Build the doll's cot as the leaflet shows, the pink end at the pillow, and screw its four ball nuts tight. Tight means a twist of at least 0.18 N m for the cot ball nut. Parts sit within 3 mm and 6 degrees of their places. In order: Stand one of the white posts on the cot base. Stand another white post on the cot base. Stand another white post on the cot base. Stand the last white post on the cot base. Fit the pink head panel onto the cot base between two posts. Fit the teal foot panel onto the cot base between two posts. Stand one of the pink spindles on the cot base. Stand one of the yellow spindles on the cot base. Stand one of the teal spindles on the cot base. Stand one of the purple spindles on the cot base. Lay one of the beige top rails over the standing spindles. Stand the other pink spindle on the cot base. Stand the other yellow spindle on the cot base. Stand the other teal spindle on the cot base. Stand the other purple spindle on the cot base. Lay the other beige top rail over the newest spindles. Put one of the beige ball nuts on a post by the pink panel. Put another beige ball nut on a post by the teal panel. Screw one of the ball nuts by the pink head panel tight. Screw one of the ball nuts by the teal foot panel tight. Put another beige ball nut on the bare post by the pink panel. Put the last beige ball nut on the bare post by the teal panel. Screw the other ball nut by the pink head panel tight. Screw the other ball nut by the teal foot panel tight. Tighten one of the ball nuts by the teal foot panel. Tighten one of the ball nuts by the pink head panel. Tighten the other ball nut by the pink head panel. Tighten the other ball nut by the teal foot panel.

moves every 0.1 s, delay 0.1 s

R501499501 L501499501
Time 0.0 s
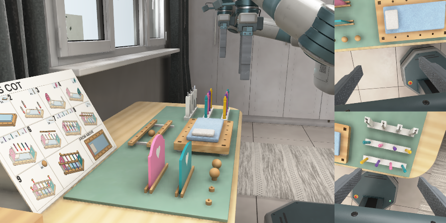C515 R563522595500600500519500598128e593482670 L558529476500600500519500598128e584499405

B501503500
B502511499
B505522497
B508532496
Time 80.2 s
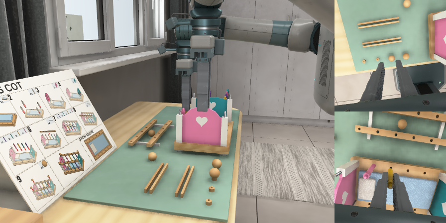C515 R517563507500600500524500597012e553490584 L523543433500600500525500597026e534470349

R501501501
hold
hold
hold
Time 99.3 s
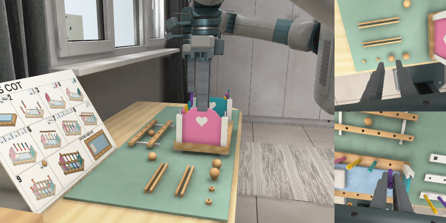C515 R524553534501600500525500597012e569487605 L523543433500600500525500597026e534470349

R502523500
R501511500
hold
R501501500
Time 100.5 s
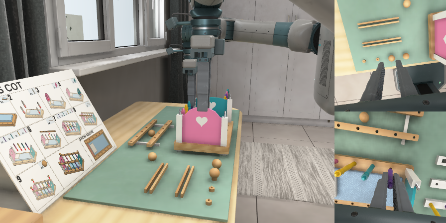C515 R524564534500600500524500597012e569493606 L523543433500600500525500597026e534470349

R502507501
R502510501
R501510501
R501510500
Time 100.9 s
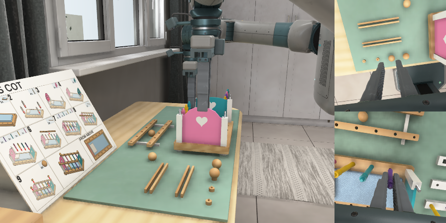C515 R524566534500600500524500597012e569494606 L523543433500600500525500597026e534470349

R501510500
hold
hold
hold
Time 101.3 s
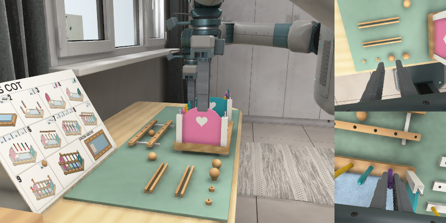C515 R524569534500600500524500597012e569496606 L523543433500600500525500597026e534470349

hold
R501500501500500500518
hold
hold
hold
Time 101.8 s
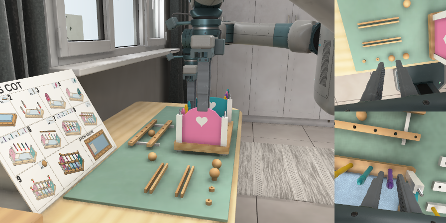C515 R524570534500600500524500597030e569496606 L523543433500600500525500597026e534470349

R501494500 L500500505500502500500
R501486500 L498501513500506500500
R501469500 L493503528500513500505
R501450500 L487505547500522500500e471493546
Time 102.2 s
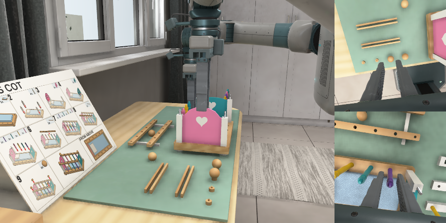C515 R524567534500600500524500597030e569495606 L523544435500600500528500596026e533470351

R503437503 L482507564500530501500
R507436508 L480509575500536501500
R516448520500500500504e521471513 L479511581501540501500
R528467535 L478511584501541500500
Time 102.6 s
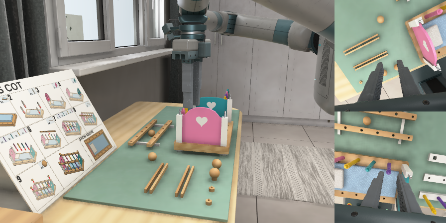C515 R525549536500600500525500597030e571486606 L516546455500600499558501582031e523468368

R539484550 L478511585501541500503
R546496561 L477511586501541501500e477514585
R551502566 L477511586501542501505e483515585
R552504568 L477511586501542501500
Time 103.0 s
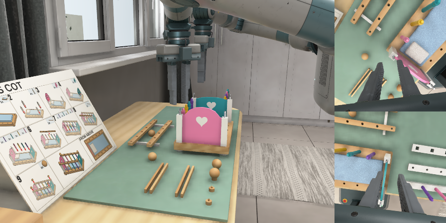C515 R536544551499600500524500597034e585483617 L508550481501600499588500548031e513472394

R553504568 L477511585501542501507
R553505568 L477511584501541501500
R553505568500500499504e586516527 L478517578501539501500
R552505567 L481528568501535501500
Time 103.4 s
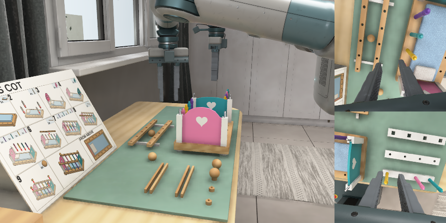C515 R553545574499600499524501597034e611488631 L501554509501600499600499504038e510478422

R547511559501500499497 L486535550502526501500
R538522547 L491536530502516501500e504525533
R527530532 L495528514502507502505e502516517
R515532517 Le501509508
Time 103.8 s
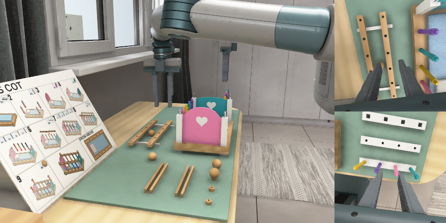C515 R567550593500600499524501597035e637494637 L496564525501600499597499476040e511487441

R508525507 L499506501501501501497
R503515502
L500500499
hold
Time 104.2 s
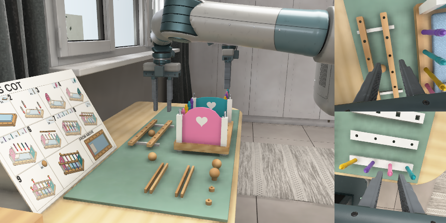C515 R569558596500600500524500597035e643498637 L496567526500600500597500475040e511489442

hold
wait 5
R500498498 L500498498
hold
hold
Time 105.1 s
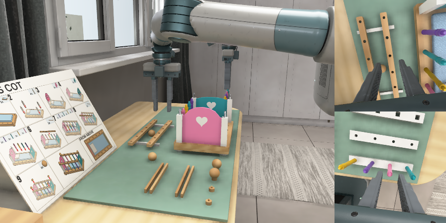C515 R569558596500600500524500597035e643498637 L496567526500600500597500475040e511489442

R500499498
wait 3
L501509499
L501521498
L501538498
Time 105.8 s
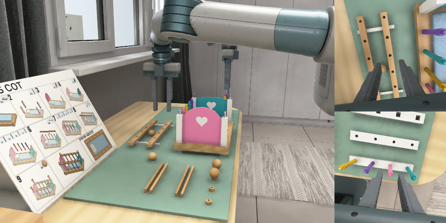C515 R569558596500600500524500597035e643498637 L496568526500600500597500475040e511489442

L501549498500499500500
L501549498e499531505
L501541498e499525505
L500526499e500515504
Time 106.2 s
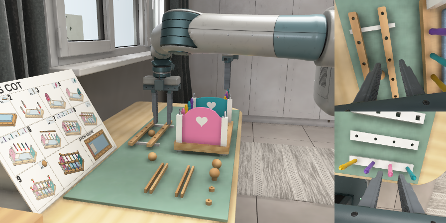C515 R569558596500600500524500597035e643498637 L496581525500600500597500475040e511498443

hold
hold
L500500499500500500460
L501499498
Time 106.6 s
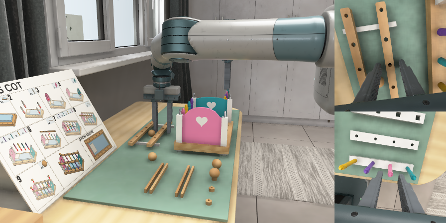C515 R569559596500600500524500597035e643497637 L496588525500600500597500476040e511501443

hold
hold
hold
hold
L500489499
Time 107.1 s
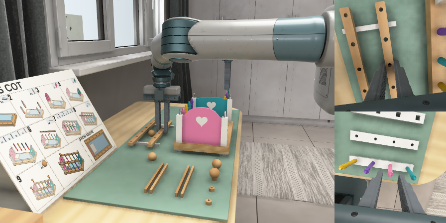C515 R569558596500600500524500597035e643497637 L496588525500600500597500476017e511501443

L501476499
L507454498
L516436496e500463492
L530427492e501454488
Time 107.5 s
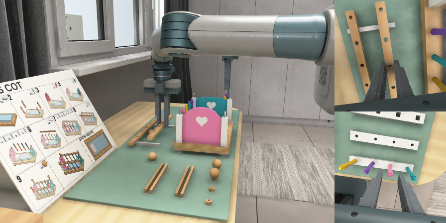C515 R569559596500600500524500597035e643497637 L496580525500600500597500476017e511498442

L542425489e503450486
L550429486e505452486
L552436486
L545454487
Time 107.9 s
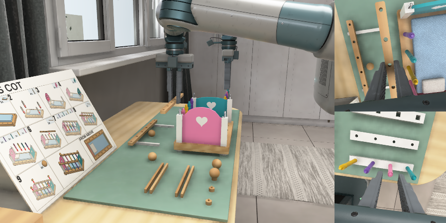C515 R569559596500600500524500597035e643497637 L509556522499600501597501476017e511482437

L535475490
L522498493
L512513496
L505515498
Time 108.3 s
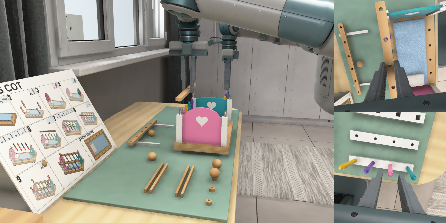C515 R569558596500600500524500597035e643498637 L519549519500600500597500476017e512475435

hold
hold
hold
hold
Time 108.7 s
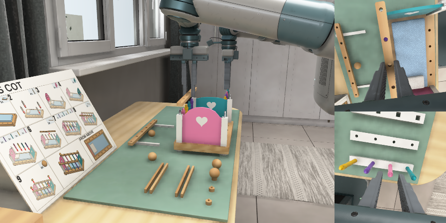C515 R569558596500600500524500597035e643498637 L520552519500600500597500476017e512477435

hold
L500502498500501500500
L500505497
L500509497
L500511498
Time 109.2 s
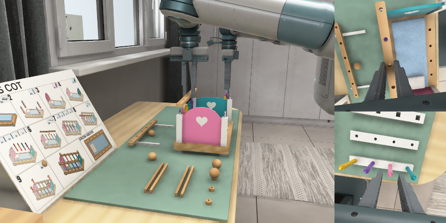C515 R569558596500600500524500597035e643498637 L520554519500600500597500475017e512478435

L501512499
R501500499 L501512499
R501506499 L501512499e499506501
R501514499 L501511499e499506501
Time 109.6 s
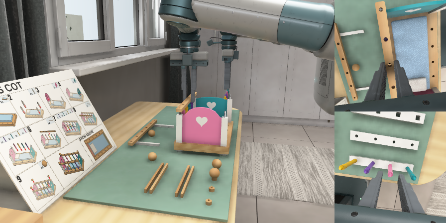C515 R569559596500600500524500597035e643498637 L520558519500600500597500475017e511480435

R501527499 L501508499e500502502
R501536499 Le500502502
R501536499
R501530499
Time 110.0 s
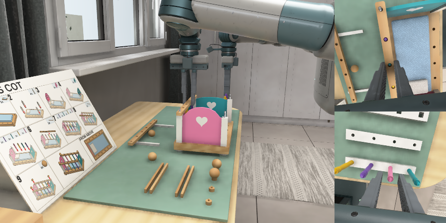C515 R569568596501600500524500597035e643499637 L520560519500600500597500475017e511481435

R501518499
hold
hold
R500500499500500501465
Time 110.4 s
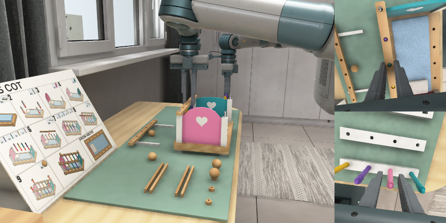C515 R569574596500600500524500597035e643501637 L520560519500600500597500475017e511481435

hold
hold
hold
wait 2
L500501499500500500518
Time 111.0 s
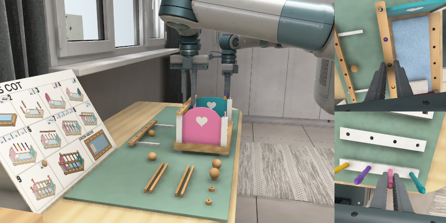C515 R569574596500600500524500597012e643501637 L520560519500600500597500475017e511481435

hold
hold
L501499499
R501494499 L501494499
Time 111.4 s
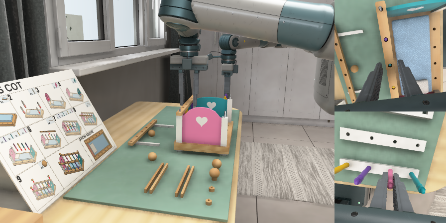C515 R569574596500600500524500597012e643501637 L520561519500600500597500475035e511481435

R501486499 L501485499
R501469499 L501473493
R501449499 L501459482
R500432497 L501457465
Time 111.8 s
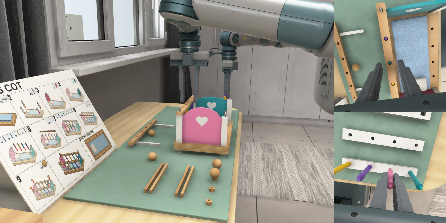C515 R569569596499600500524500597012e644501637 L520556518500600500597500475035e511479435

R500421495e489478499 L502466444e499479446
R498424485500500499500e479475498 L502479428e498487431
R495435469e467473496 L502489419500500500500e500493422
R491454450e453473494 L502494415e504498418
